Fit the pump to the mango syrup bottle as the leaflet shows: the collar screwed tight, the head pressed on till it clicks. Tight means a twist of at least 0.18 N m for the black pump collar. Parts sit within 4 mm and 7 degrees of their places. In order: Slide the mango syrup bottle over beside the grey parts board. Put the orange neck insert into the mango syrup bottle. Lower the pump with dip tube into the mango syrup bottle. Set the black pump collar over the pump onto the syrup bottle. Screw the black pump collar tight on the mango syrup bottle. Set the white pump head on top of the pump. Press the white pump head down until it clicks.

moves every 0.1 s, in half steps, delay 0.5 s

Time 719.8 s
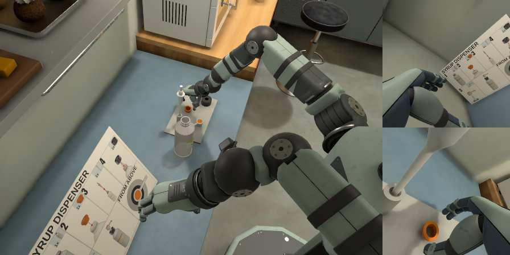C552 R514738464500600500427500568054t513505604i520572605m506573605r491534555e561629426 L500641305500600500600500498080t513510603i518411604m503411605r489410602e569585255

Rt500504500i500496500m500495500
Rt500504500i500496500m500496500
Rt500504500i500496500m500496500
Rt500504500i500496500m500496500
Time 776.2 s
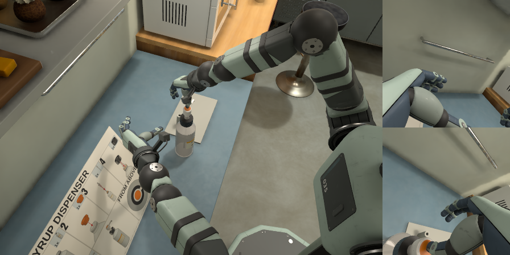C552 R504684419500600499434501575046t511509604i520568605m506568605r492534556e570588381 L478668377526534590596500472080t513509604i518412604m503412606r489412602e529637271

R506486498t503492501i500509500m500509500
R506454496t503486500i500510500m500510500
R512424494t500490500
R524416486t498495499
R530424482
R524446484
R516466490
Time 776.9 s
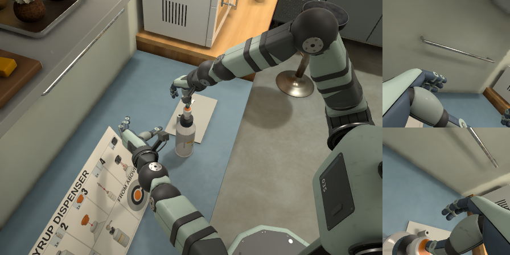C552 R505683420501600499434501575058t514505605i520575605m506575605r492534556e573586380 L477669378526534590596499472080t513509604i518412604m503412606r489412602e529637271

R506484496
hold
R502498498
hold
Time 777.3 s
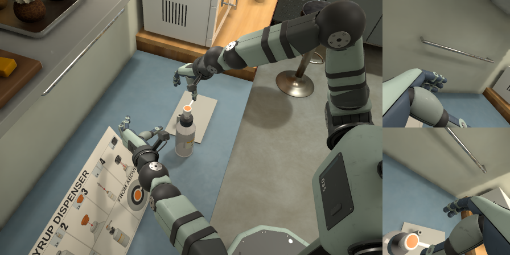C552 R509667417499600500434500575070t513498604i520580605m506580605r492534556e584580376 L478668378526534590596500472080t513509604i518412604m503412606r489412602e529637270

hold
hold
hold
hold
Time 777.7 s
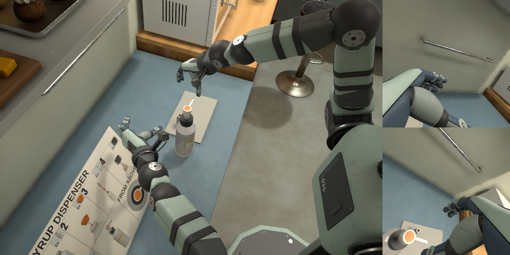C552 R510664416500600500434500575070t513497604i520580605m506580605r492534556e586579375 L478669378526534590596499472080t513509604i518412604m503412606r489412602e529637271

hold
hold
hold
hold
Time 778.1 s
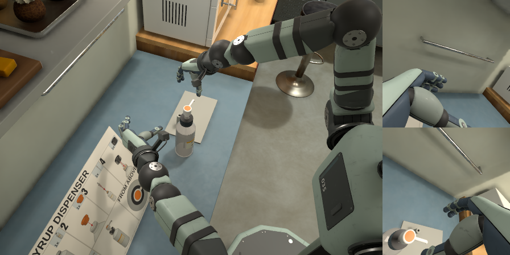C552 R510664416500600500434500575070t513497604i520580605m506580605r492534556e586579375 L478668378526534590596500472080t513509604i518412604m503412606r489412602e529637271

hold
hold
hold
hold
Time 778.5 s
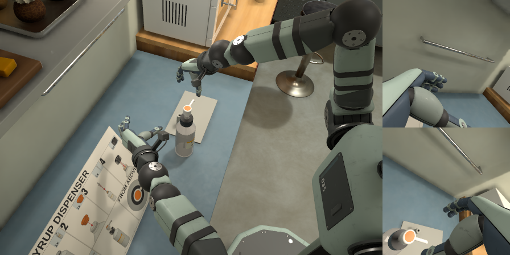C552 R510664416500600500434500575070t513497604i520580605m506580605r492534556e586579375 L478668378526534590596500472080t513509604i518412604m503412606r489412602e529637271

hold
hold
hold
hold
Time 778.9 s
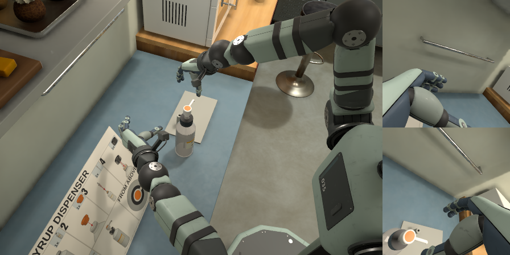C552 R510664416500600500434500575070t513497604i520580605m506580605r492534556e586579375 L478668378526534590596500472080t513509604i518412604m503412606r489412602e529637271

done
